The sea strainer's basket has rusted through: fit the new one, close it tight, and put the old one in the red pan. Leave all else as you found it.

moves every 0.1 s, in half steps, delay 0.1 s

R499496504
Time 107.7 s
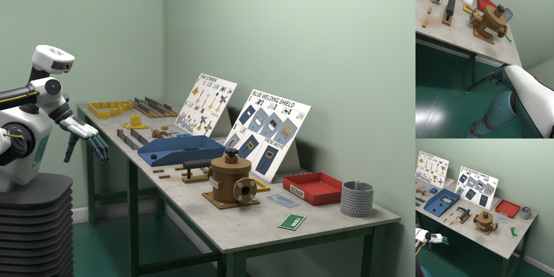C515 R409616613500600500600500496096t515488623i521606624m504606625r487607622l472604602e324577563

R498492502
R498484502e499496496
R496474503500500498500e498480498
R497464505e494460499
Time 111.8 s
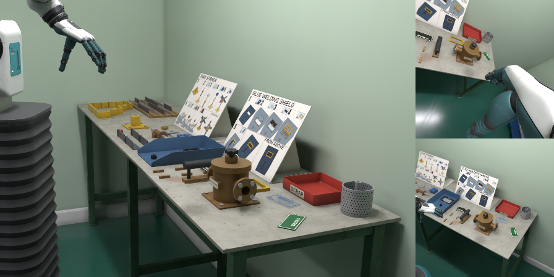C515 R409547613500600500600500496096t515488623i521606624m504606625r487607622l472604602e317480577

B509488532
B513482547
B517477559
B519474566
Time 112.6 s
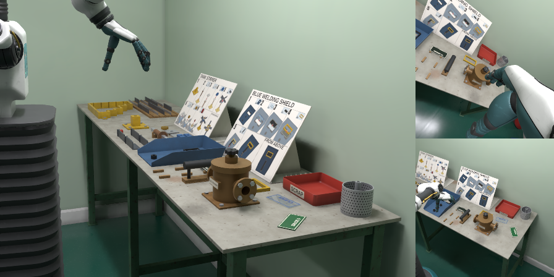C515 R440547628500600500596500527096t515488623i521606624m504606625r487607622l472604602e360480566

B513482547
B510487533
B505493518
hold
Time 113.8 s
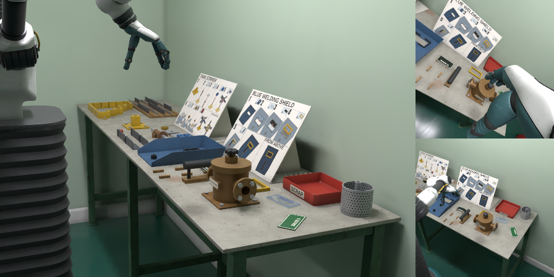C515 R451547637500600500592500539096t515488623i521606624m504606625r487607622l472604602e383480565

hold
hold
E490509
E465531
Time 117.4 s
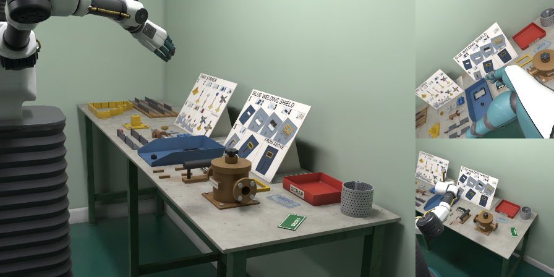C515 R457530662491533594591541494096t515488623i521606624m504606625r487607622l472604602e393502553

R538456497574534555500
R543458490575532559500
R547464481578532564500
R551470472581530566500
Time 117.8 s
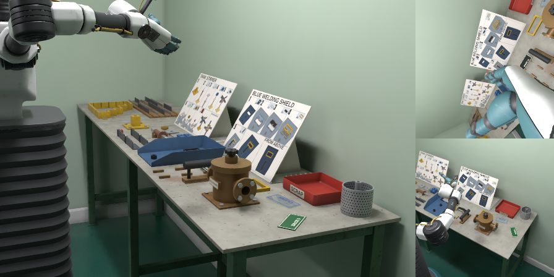C515 R465520661510484598568573505096t515488623i521606624m504606625r487607622l472604602e396513550

R554476465583528567500
R556486458584526569500
R555496454584524571500
R556506448588522572500
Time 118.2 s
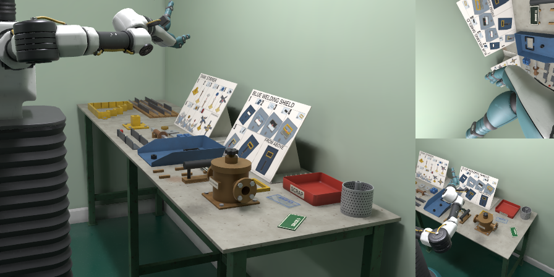C515 R475515654540451577539586535096t515488623i521606624m504606625r487607622l472604602e399527548

R553518447588522570500
R551530445588520570500
R549540446590518570500e499576504
R545546447591516567500e497578507
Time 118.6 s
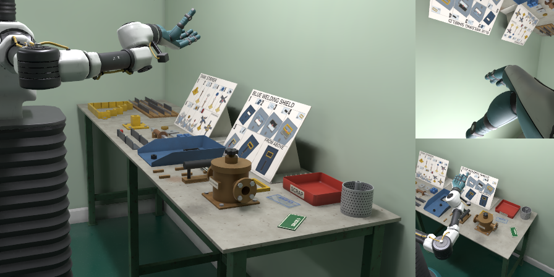C515 R488517641576445536509563577096t515488623i521606624m504606625r487607622l472604602e399542548

R543550445595518564500e494576512
R539556446597518564500e495580513
R534562451598518562500e492576518
R527568457597518558500e492574520
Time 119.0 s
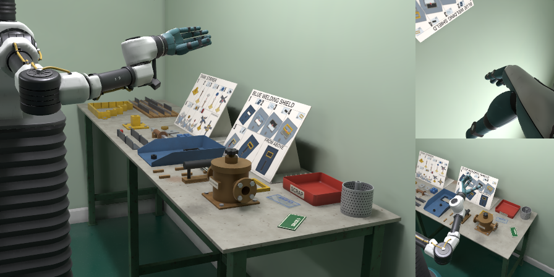C515 R498528628597476499502506600096t515488623i521606624m504606625r487607622l472604602e398556550

R522570462595520554500e489570523
R517574467594520552500
R513576475594518550500
R510580479591520547500
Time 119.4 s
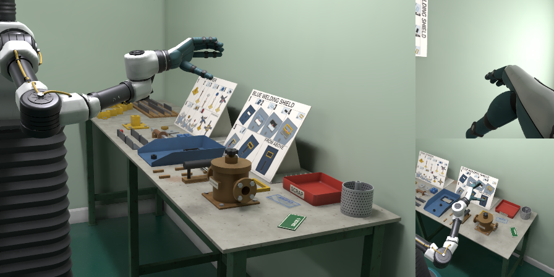C515 R503544618597522486524449582096t515488623i521606624m504606625r487607622l472604602e396570554

R507580484586520544500
R502578489584522542500
R498576492579522539500
R495574497576522538500
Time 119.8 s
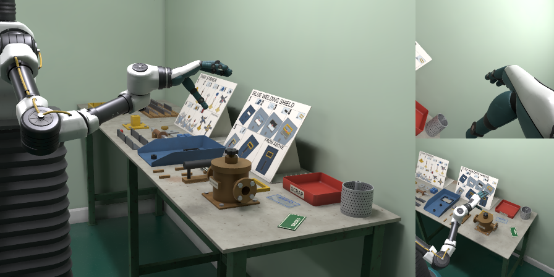C515 R505563614580560502557423530096t515488623i521606624m504606625r487607622l472604602e394582560

R492572500572522535500
R491568504567524532500
R489566507562524531500
R488560509556522530500
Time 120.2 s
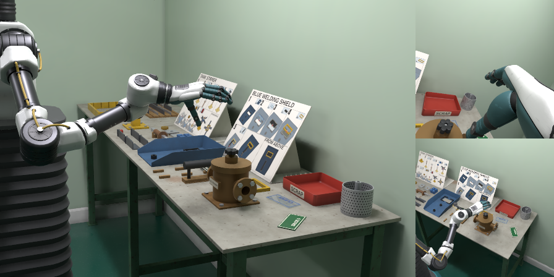C515 R503579614566571524575437483096t515488623i521606624m504606625r487607622l472604602e391591566

R488554509551520527500
R486550509547520524500
R486546509542520523500
R486540511537518520500
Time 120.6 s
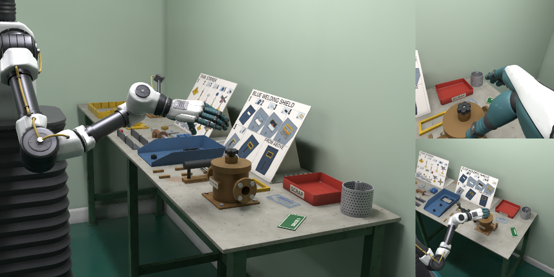C515 R500591616557571542580464452096t515488623i521606624m504606625r487607622l472604602e388597571

R488536511533516519500
R488532511528514516500
R490526509522512514500
R492520508517510511500
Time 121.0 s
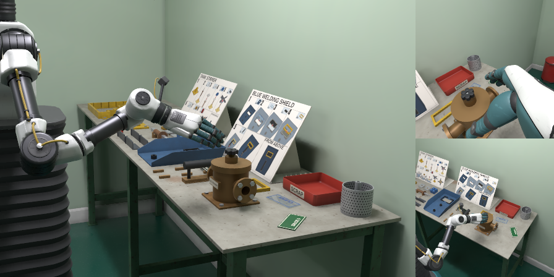C515 R498599619553567552577488437096t515488623i521606624m504606625r487607622l472604602e386601575

R493514506514506509500
R495508505510504506500
R497502503505502503500
hold
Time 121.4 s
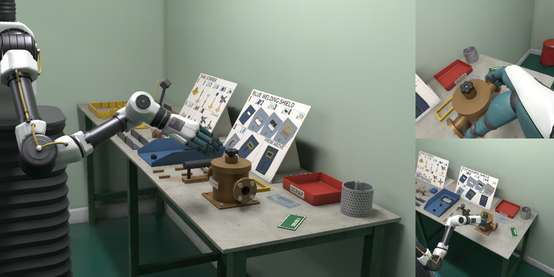C515 R497602620552564556574499433096t515488623i521606624m504606625r487607622l472604602e385602577

hold
R498498502
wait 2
Rr500497501
Ri501500500m501500500r500476499l501488505
Ri502500500m502500500r501442481l505457504
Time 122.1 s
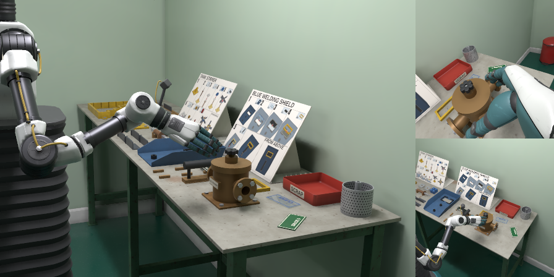C515 R496603620552564557574500433096t515488623i521606624m504606625r487605622l472604602e385603577

Rr502439455l507437481
Ri502500500r502461450l505449457
Rr502488466l503476457
hold
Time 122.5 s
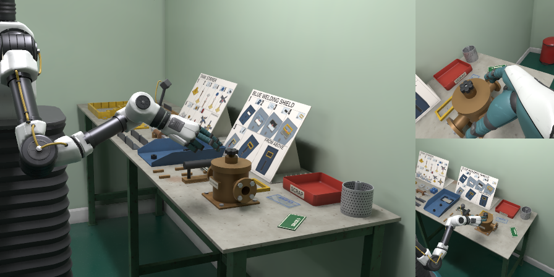C515 R496603620552564557574500433096t515488623i523605624m506606625r489541582l478541587e385603577

Rl500501491
R500496502498500500500t500508501i500489501m500492500r500501495l500501495
R507494505493500506500t500512501i500485501m500488500r500501496l500501497
R516492507488500511500t500514501i500487500m500488500
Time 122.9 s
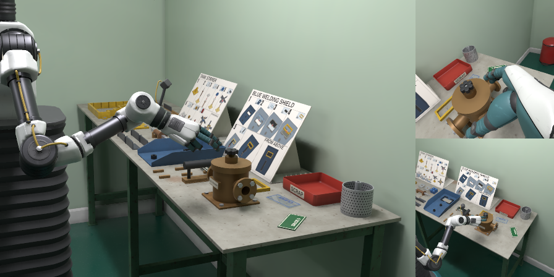C515 R497603620551565556574500433094t515492624i524599626m506602625r490540568l478539560e385603577

R527490510479498517500t500512500i500489500m500488500
R534490513472496523500t500513500i500489500m500488500
R537488516469494526500t500506500i500494500m500488500
R537488518469494526500t500506500i500495500m501495500
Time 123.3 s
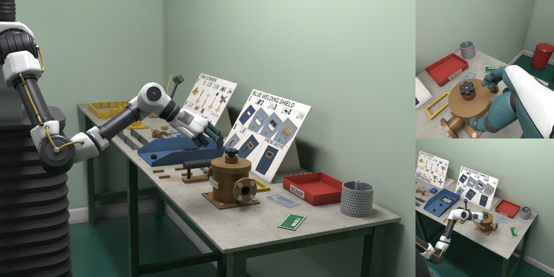C515 R502602621542578546575499434062t515508624i524583625m506586625r490540566l478539560e394605588

R537488516467496526500t500501500i500499500
R539488516467496526500t500512499i500494499m500496499r500500498l500500499
R539488516467496526500t500501500i500499500m500499500r500500499l501500500
R539490516467496526500t501512499i499493500m500493499r500500498l501500499
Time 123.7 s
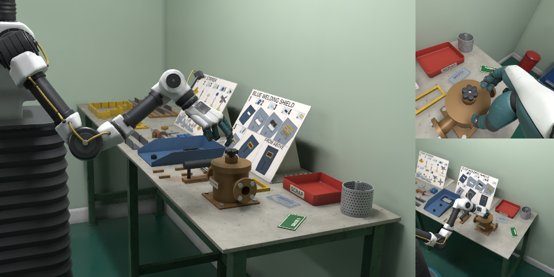C515 R509601623525592529578499437050t515515624i524579625m506581625r490540565l478539559e410602609

R537492516467496526500t500497500i500502500m500500501r500500501l500500501
R534498515469496526500i500502500
R532514513470496523500
R527528512475496518500
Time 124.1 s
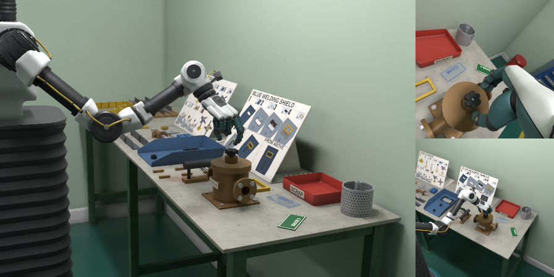C515 R515601625509599511579500439048t515516624i523579625m506580626r490540566l479539560e422592625

R514534507486498509500
R503532503495498503500
R498528500
R496522501
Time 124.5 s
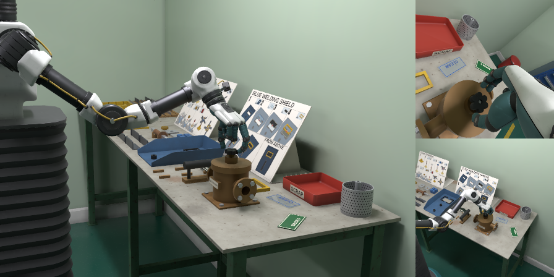C515 R519608626500600500581500441052t515513624i524580625m506580626r490540566l478539560e424588631

hold
hold
hold
hold
R498496500
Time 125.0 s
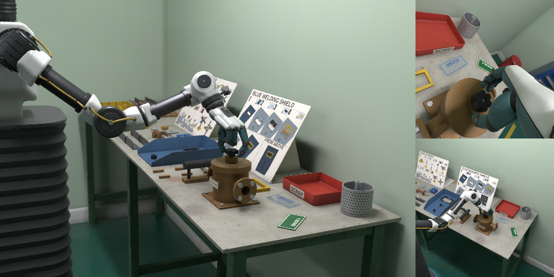C515 R519610626500600500581500441052t515513624i524580625m506580626r490540566l478539560e423589631

Rt500503500i500498500m500497499
Rt500505500i500495500m500494499
hold
Rt500504500i500495500m500495500
R496494499t500504500i500495500m500496500
Ri500495500m500496500
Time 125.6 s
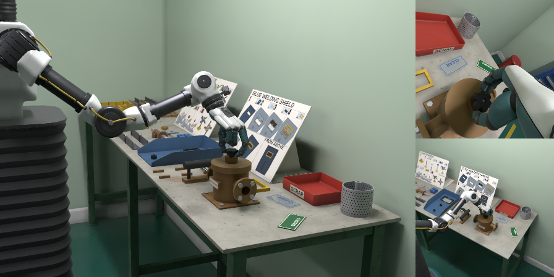C515 R519611626500600500581500441042t515518624i524575625m506574625r490540566l478539560e424589631

Rt500503500i500495500m500496500
Rt500503500i500495500m500496500
Rt500504500i500501500m500496500
Rt500508499i499496499m500496499r500500499l501500499
Rt502523494i499489497m500490496r500500497l501500497
R496496501500492500500t503535487i498481494m499484493
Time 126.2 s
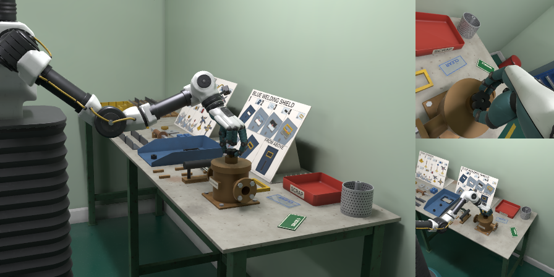C515 R519610626500600500581500441034t515522624i524571625m506570625r490540566l478539560e423590630

R498496500500480500500t503536486i498481494m499482493r500500497
R498496500500456500500t503537486i498479494m499481493r500500497l501500497
R498496500500432500500
R498496500500416500500r500500497
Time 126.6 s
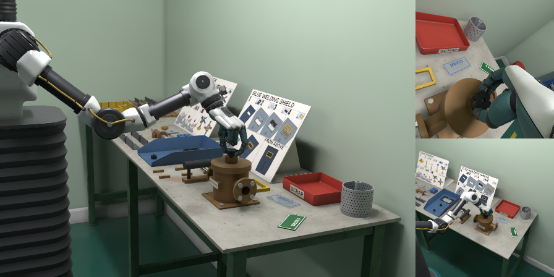C515 R519610626500600500588500453030t516524624i524569625m506569625r490540562l479539557e423591628

R496496501500410500500t503537485r500500497l500500498
R496496501500408500500
R496496501500408500500m499482492r500501497l500500498
R496496499502418500500
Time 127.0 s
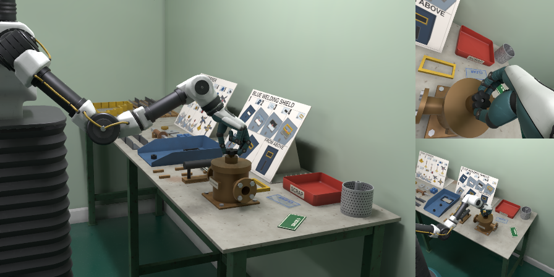C515 R519610626500600499600500509030t516524624i525568625m506568625r491540559l479539554e422592615

R496496499502432500500
R496496499502454500500i496480493r499501499l500501499
hold
hold
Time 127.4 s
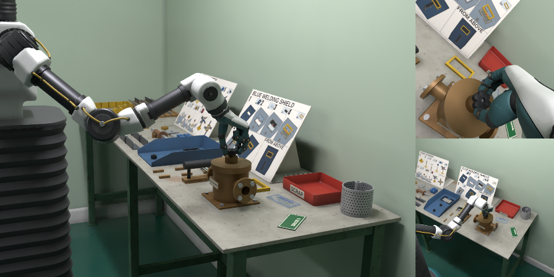C515 R519610626500600500584500554030t516524624i525569625m505568625r490541557l479539552e424588607

Rr500501499l500501499
hold
Rt502525492i498486496m501488495
R498496498t500506499i500497499m500497499l500500501
R500496500t500498500i500501500m500501500r500499501l500499501
R503496503t500496500i500503500m499503500
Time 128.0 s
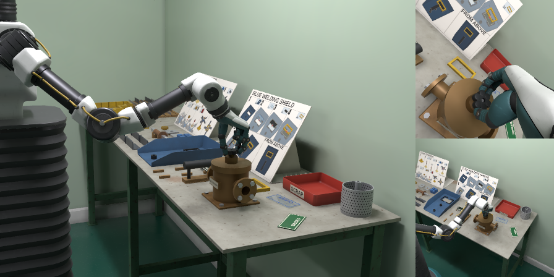C515 R519610626500600501583499556031t516524624i524570625m506569625r490542556l478541551e424587607

R505496505t499493500i500506500m499506500r500499501
R506496507t499491500i500510500m500509500r500499504l501499504
R512494506t498493500i500506500m501506500l501499503
R525494494
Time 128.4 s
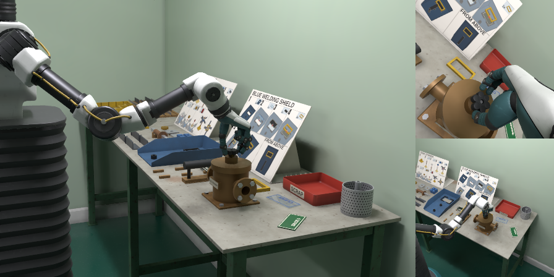C515 R520610627500600501583500555045t516516624i524576626m505575625r490541558l478540553e425586608

R540494489t499500500r500500505l500500504
R547496499t498504500
R540496524t498506500r500500504
R521494546t499508500r500500502l501500502
